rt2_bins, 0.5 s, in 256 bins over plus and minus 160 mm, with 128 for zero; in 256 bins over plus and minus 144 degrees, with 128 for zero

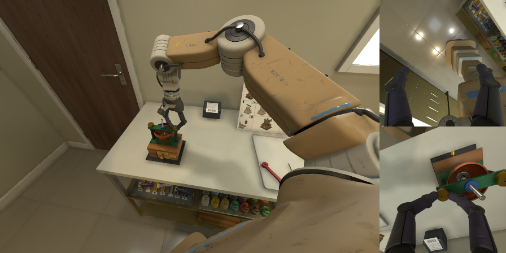R 491 -259 188, -1 0 -100, 90 43 -1, 17, tips 0 -16 145, 0 17 146. L 317 299 438, 0 0 -100, 0 -100 0, 126, tips 0 75 146, 0 -74 147. Base. Head -36 42. Camera 87 -48 590, 60 -44 -67, -58 -81 0

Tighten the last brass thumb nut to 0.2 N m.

0 128 128 128 128 128 125 255 128 128 128 128 129 130 128 128 128 128 128 128 0 128 128 128 128 128 128 128 128 128 128 128
